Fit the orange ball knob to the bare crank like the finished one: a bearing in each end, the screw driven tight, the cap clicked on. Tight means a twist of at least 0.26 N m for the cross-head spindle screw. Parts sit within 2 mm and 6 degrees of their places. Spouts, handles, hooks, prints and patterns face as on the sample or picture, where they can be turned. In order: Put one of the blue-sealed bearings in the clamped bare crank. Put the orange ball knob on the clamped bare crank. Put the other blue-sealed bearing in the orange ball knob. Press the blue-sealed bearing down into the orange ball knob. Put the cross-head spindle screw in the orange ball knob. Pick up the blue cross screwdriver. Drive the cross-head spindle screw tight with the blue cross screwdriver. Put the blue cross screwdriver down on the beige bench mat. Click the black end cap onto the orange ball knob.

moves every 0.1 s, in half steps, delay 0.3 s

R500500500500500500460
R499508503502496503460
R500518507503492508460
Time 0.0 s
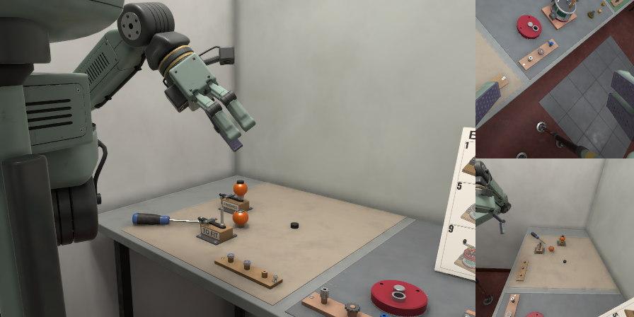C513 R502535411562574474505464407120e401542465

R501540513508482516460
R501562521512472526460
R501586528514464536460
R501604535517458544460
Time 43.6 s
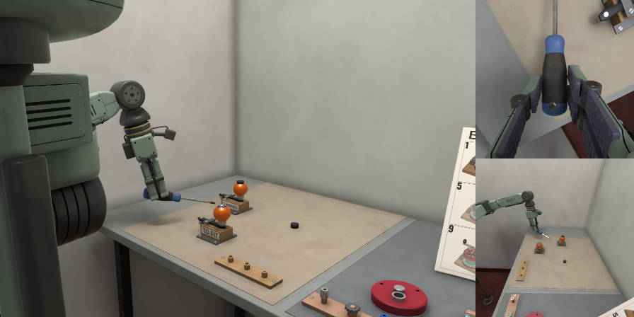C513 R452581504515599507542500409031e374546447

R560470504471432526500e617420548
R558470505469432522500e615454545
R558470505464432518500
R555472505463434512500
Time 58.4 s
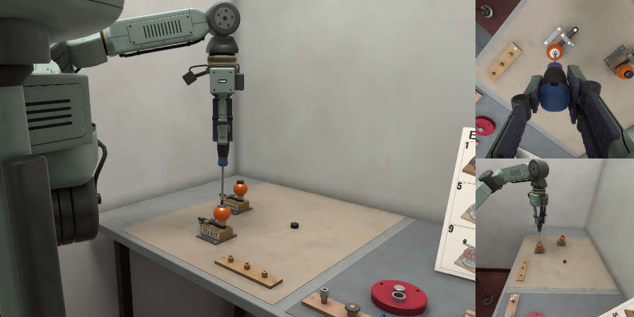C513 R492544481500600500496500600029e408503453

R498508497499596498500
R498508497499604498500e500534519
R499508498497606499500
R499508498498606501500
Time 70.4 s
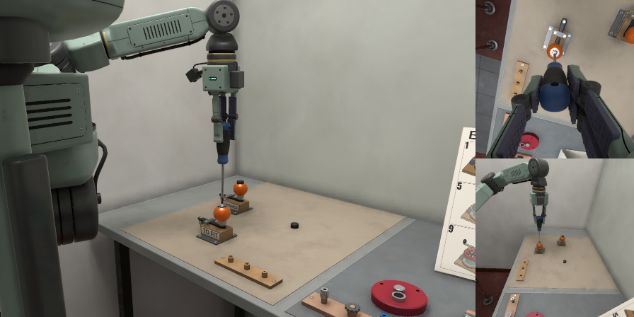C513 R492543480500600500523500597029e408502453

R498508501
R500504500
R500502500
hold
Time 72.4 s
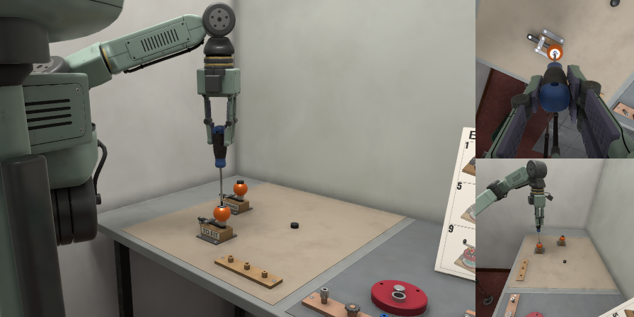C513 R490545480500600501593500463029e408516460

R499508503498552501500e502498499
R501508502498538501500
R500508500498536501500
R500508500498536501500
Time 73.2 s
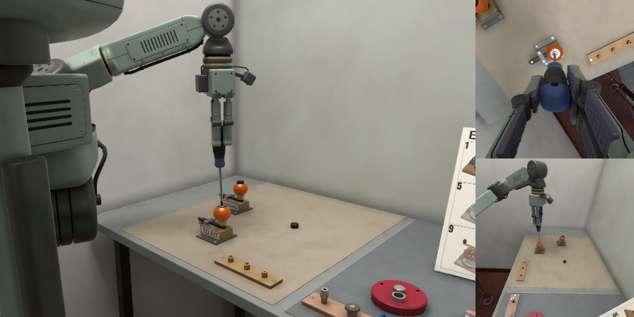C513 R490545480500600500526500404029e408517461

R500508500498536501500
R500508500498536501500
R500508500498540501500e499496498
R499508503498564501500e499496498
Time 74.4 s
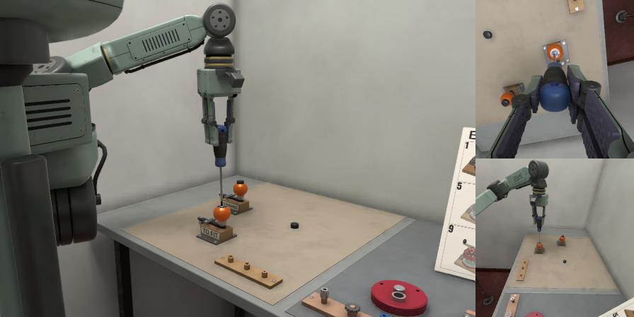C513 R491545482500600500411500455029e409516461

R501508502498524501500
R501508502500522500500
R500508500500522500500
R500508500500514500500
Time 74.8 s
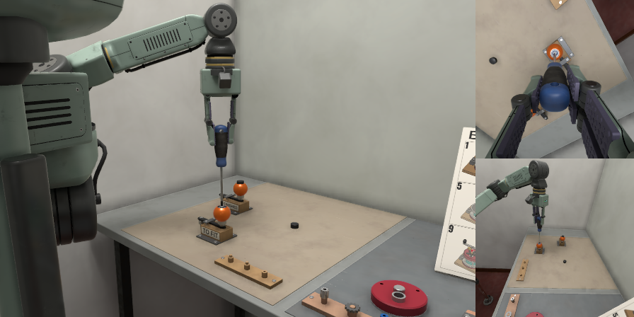C513 R491545482500600500401500485029e409515461

hold
hold
R501502502498498501500
R501498502498494501500
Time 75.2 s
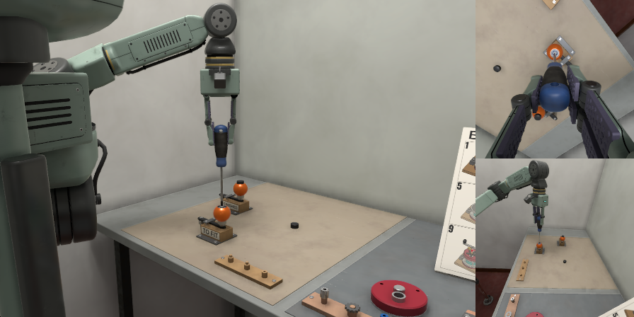C513 R491545482500600500400500497029e409517461

R500492500500492500500
R499488498502488499500
R499490498500466500500
R498496501500440500500
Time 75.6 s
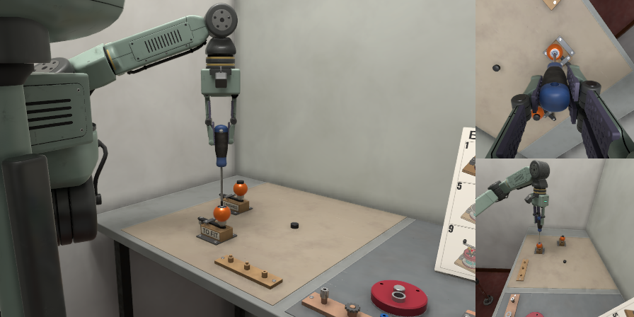C513 R491544482500600499400500495029e410516461

R497498499500414500500
R496500498500398500500
R498500497500390500500e491470479
R496500498500388500500e494482487
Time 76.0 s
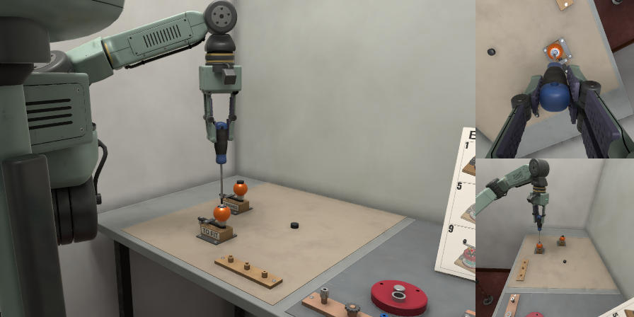C513 R491543482500600500407500463029e409513460

R498500497500388500500e496498498
R498500497500386500500e499498498
R500500496500390500500e499498498
R500498496500388500500e500500500
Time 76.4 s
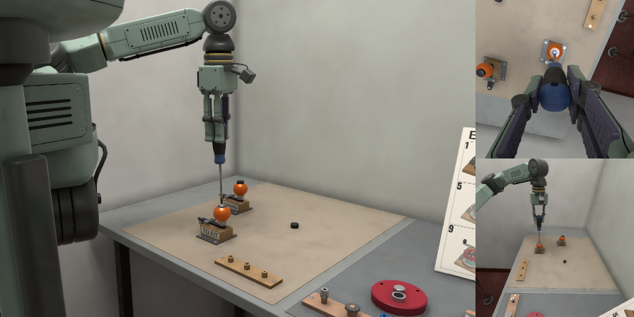C513 R490543481500600500463500407029e407507456

R502500496500388500500e501496497
R502500496500390500500e503500501
R503500498500388500500e502496499
R503500498500388500500e503498501
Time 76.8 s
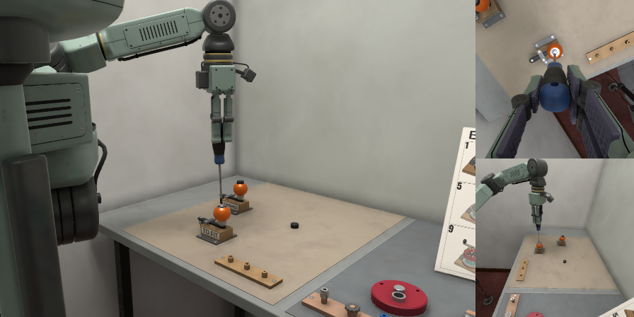C513 R490543480500600500543500410029e407507455

R503500498500386500500e503508505
R503500498500386500500e504502502
R504500500500388500500e504500502
R503498501500388500500e504500502
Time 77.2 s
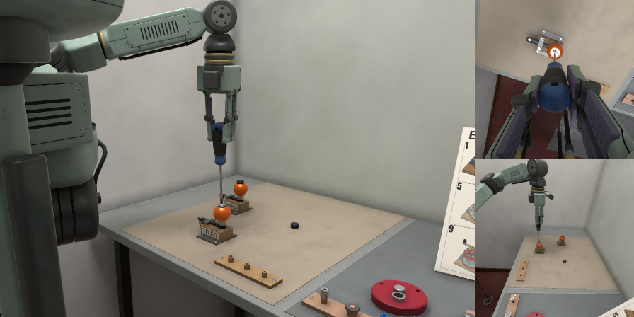C513 R491543480500600500595500470029e407506455

R504500502500386500500e504496500
R504500502500388500500e504500502
R504500502500386500500e502492496
R502500503500390500500
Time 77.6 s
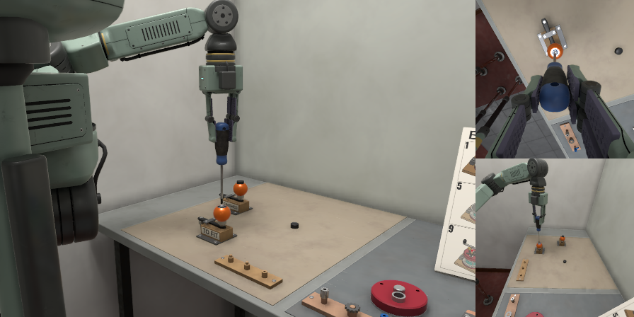C513 R491543480500600500587500550029e408507456

R500500504500406500500e500480486
R499502503500424500500e500500500
R501508502500456500500
R500510500
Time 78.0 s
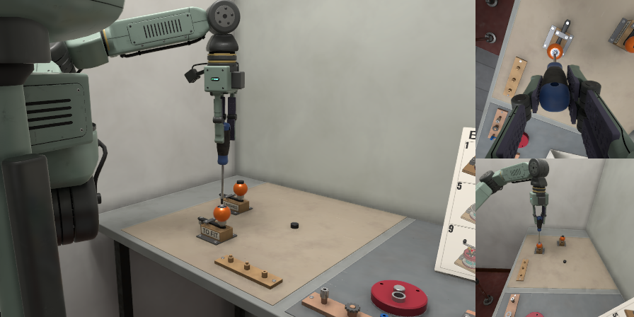C513 R492543480500600500523500597029e408504454

R500508500500498500500
R500504500
hold
hold
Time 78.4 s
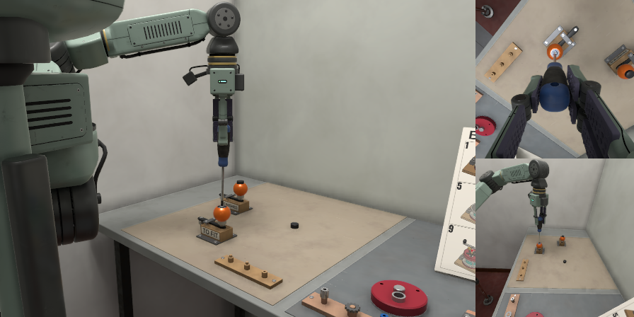C513 R492544481500600500496500600029e408504454

R499504498500528500500
R499508498499558498500
R499508498497580499500
R501508497498596501500e503546527
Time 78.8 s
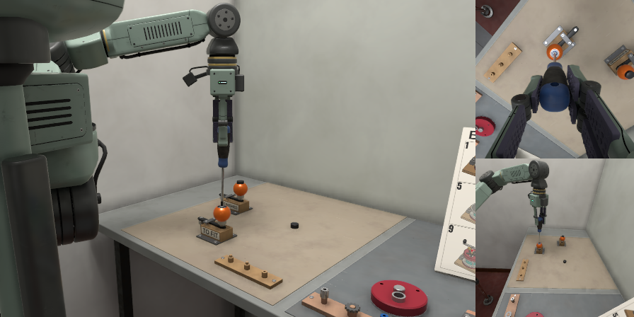C513 R492545480500600500504500600029e408505455

R498508497498606501500e504552528
R496508498497606499500
R496508498497606499500e499528513
R496508498497604499500e496514505
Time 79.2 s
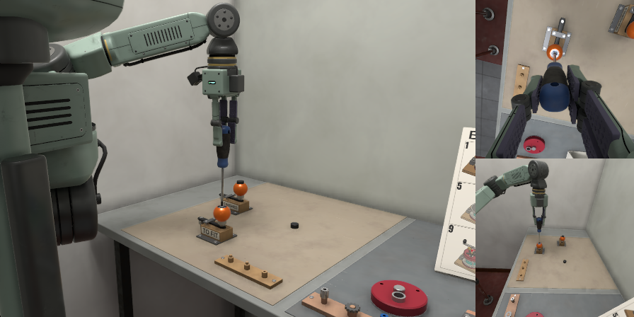C513 R492545480499600501556500583029e409510458

R494508499498606501500e494508502
R496508500498606501500e497508502
R497508502498604501500e494502499
R497508502498604501500e498504501
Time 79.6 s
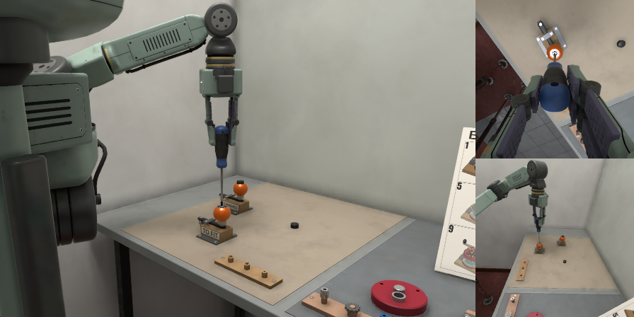C513 R491545479500600501598500519029e409516461

R497508502498604501500e496498498
R498508504498606501500e498504501
R498508504498606501500e497500499
R498508504498602501500e499508503
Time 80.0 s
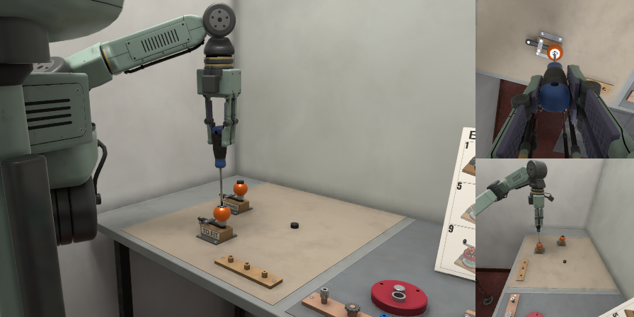C513 R490545480500600501584500446029e408516461

R498508504498576501500e502512506
R499508503498552501500e501502502
R499508503498538501500e498488494
R499508503498536501500e498496497
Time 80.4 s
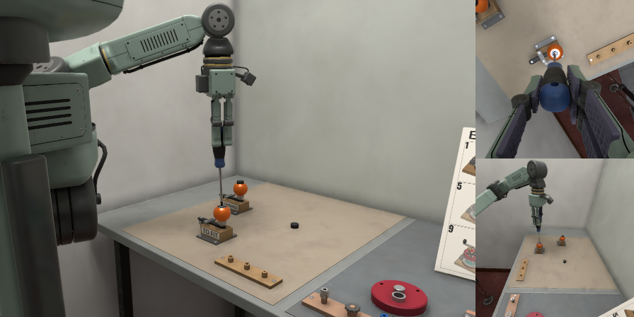C513 R490545480500600501526500403029e408516460

R501508502498536501500
R501508502498534501500
R500508500500534500500
R500508500500536500500e497500499
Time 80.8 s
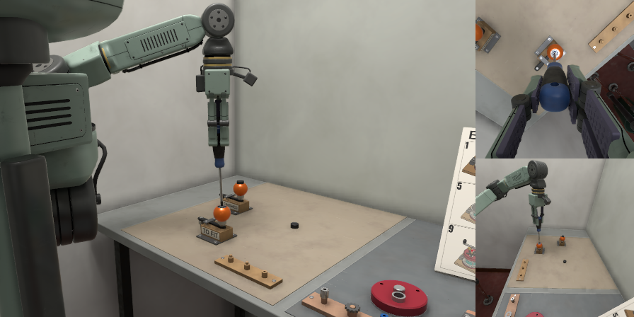C513 R490545481500600500498500400029e408515460

R501508502498536501500e496488493
R499508503498534501500e498494497
R501508502498534501500
R501508502498540501500
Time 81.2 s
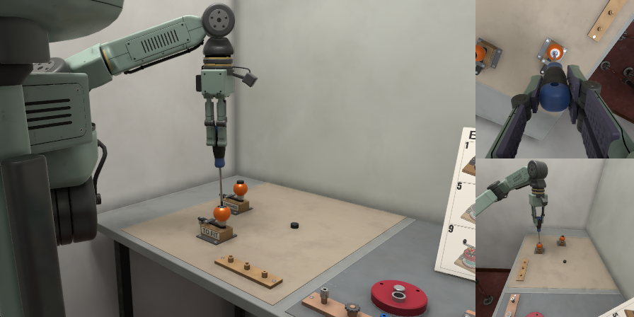C513 R490545481500600500473500404029e408516461

R501508502500566500500e501502502
R502508503500584500500e501504502
R501508502500574500500e503510505
R501508502498550501500e500500500
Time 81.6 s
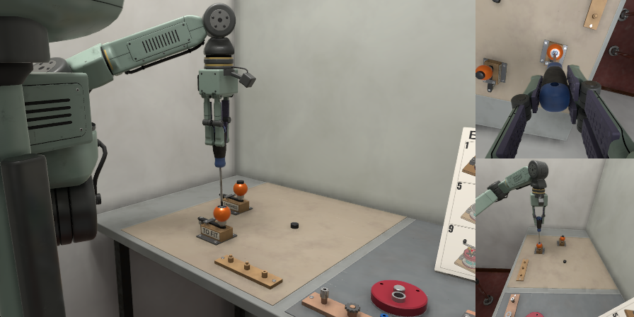C513 R490545481500600500446500416029e409516461

R501508502498538501500e496488493
R501508502500536500500e498496497
R501508502500536500500e500508504
R501508502498536501500
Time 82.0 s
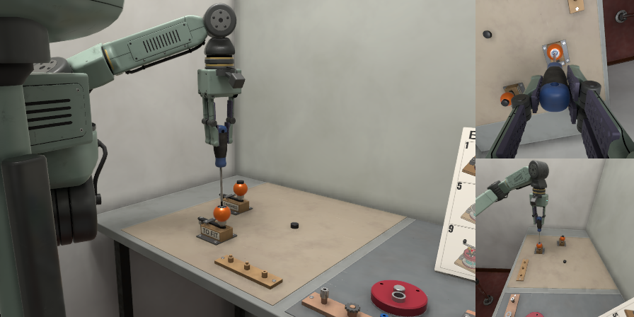C513 R491545481500600500414500450029e409516461

R501508502498548501500e501504502
R501508502500556500500e497494495
R501508502500540500500e495496496
hold
